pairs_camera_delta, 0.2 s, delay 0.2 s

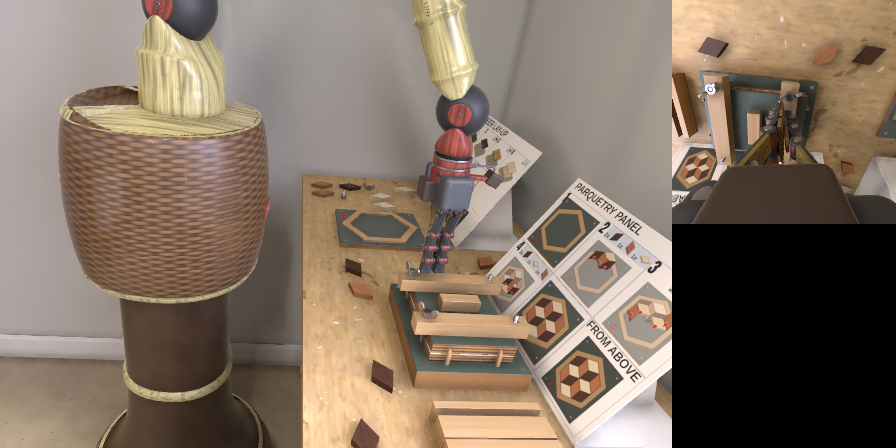R 173 71 884, -9 90 43, -20 -44 88, 0. Base. Camera 556, 10 -90 -43

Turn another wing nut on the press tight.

position x=-51 y=+3 z=-16 rotation rx=+0.0 ry=+0.0 rz=-0.1 grip=+1 | base forward=+0 left=+0 turn_left=+0.0
